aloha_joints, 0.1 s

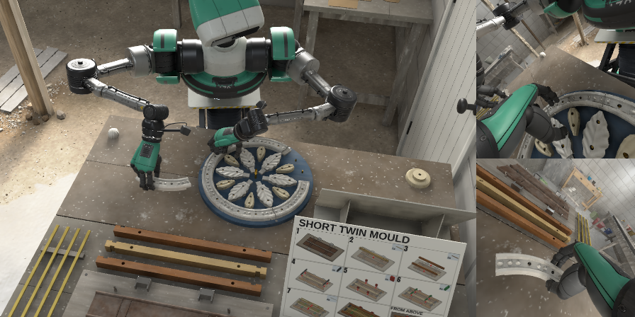R joints 120 63 -97 119 64 -85 78, 541 -239 93, 0 1 -100, 93 -37 0, 29, tips 15 24 124, 24 68 125, 7 68 125, -11 43 56, -22 42 51. L joints 97 36 -75 105 116 -77 -45, 412 -5 78, -4 1 -100, 39 92 -1, 52, tips 15 -13 124, 24 -80 125, 7 -81 125, -10 -40 63, -22 -40 58. Torso joints 164. Base. Camera 1579 -47 1309, -68 5 -73, 6 100 1
[1.690, 0.633, -1.305, 1.838, 2.018, -1.340, -0.778, 0.54, 0.015, -0.013, 0.124, 0.024, -0.080, 0.125, 0.007, -0.081, 0.125, -0.010, -0.040, 0.063, -0.022, -0.040, 0.058, 2.095, 1.098, -1.699, 2.069, 1.122, -1.478, 1.365, 0.31, 0.015, 0.024, 0.124, 0.024, 0.068, 0.125, 0.007, 0.068, 0.125, -0.011, 0.043, 0.056, -0.022, 0.042, 0.051, 0.164, 0.000, 0.000, 0.000]

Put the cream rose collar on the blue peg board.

[1.689, 0.802, -1.290, 1.867, 2.019, -1.321, -0.745, 0.56, 0.015, -0.012, 0.124, 0.024, -0.081, 0.125, 0.007, -0.082, 0.125, -0.010, -0.040, 0.065, -0.021, -0.040, 0.059, 2.088, 1.044, -1.675, 2.116, 1.164, -1.380, 1.258, 0.15, 0.018, 0.057, 0.112, 0.022, 0.051, 0.119, 0.005, 0.052, 0.118, -0.011, 0.044, 0.055, -0.021, 0.041, 0.051, 0.163, 0.000, 0.000, 0.000]
